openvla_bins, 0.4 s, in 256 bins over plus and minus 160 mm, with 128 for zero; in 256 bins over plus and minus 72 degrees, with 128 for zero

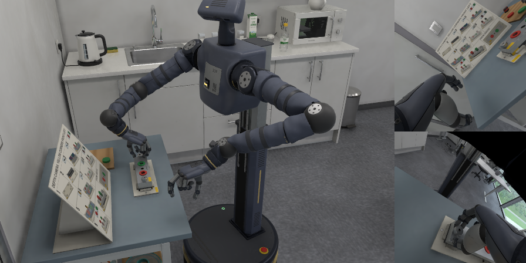R -256 101 1574, 1 88 48, 99 -8 11, 27, tips 15 26 124, 24 68 125, 6 68 125, -10 41 65, -22 40 58. L -46 216 1234, -23 95 23, 95 17 24, 66, tips 15 -6 125, 24 -87 125, 7 -87 125, -10 -40 66, -21 -39 59. Base. Camera 897, -2 -88 -48

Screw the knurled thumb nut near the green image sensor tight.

128 129 126 127 60 91 71 128 128 128 128 128 128 128 128 128 128 128 128 128 128 129 128 128 128 128 128 128 175 128 128 128 128 128 128 128 128 128 128 128 128 128 128 128 128 128 128
